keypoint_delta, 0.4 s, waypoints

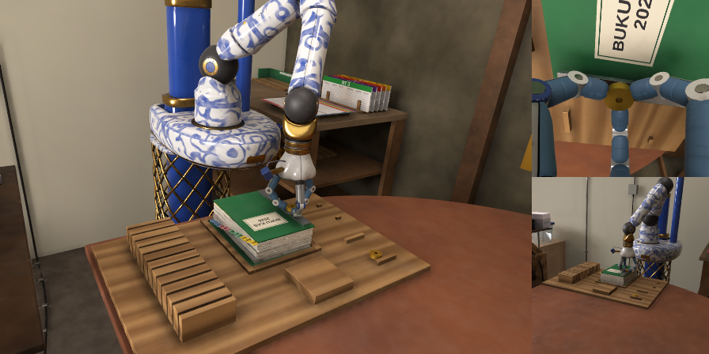R 89 435 835, 1 100 0, -19 0 98, 23, tips 0 -21 132, 16 9 132, -16 9 132. Base. Camera 524, 2 39 92, 100 -6 0

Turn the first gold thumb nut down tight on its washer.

R501501499531501511467501487t500495500i505503500m495503500 B500500500
